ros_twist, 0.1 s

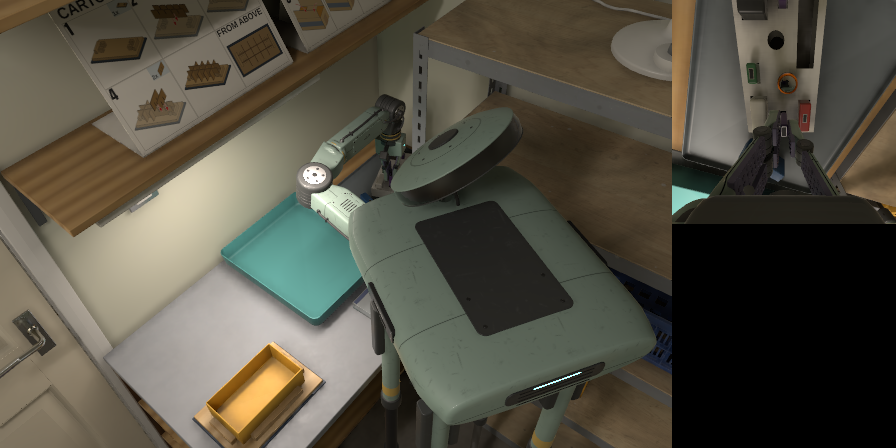R 743 -116 90, 0 0 -100, -62 -78 0, 9. Base. Camera -563 380 1300, 68 -15 -71, -30 -95 -9

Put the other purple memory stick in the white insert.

twist: {linear: {x: -0.001, y: -0.004, z: -0.040}, angular: {x: 0.00, y: 0.00, z: 0.00}}
gripper: {position: 0.007}
cmd_vel: {linear: {x: 0.000, y: 0.000}, angular: {z: 0.00}}
